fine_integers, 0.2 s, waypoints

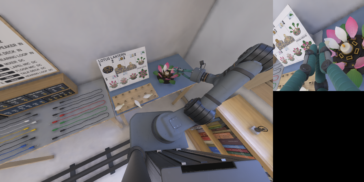R 502 -194 186, 69 63 -35, 66 -75 -3, 6. Base. Head -4 61. Camera 5 164 758, 48 -3 -88, -7 -100 0
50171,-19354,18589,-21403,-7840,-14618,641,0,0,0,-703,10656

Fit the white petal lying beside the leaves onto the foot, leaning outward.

51916,-19566,18743,-22490,-6785,-12914,27,3,-29,-1,-726,10647
